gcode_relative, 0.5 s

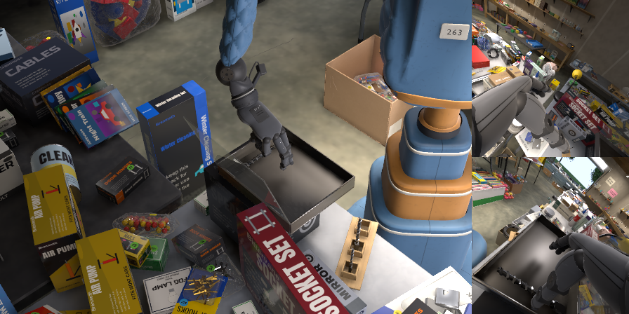R 359 -491 261, 0 0 -100, 70 71 0, 96, tips 17 -12 122, 29 105 124, 6 105 124, -13 40 66. L 581 80 521, -6 -86 -50, -99 -2 16, 96, tips 17 13 122, 29 -106 124, 6 -107 125, -18 -107 121. Camera 1415 -426 1311, -70 -10 -71, -8 100 -6

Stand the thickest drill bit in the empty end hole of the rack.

T1 G91 G1 X-0.4 Y-0.1 Z-12.6 A0.0 B0.0 C0.2 S96.0
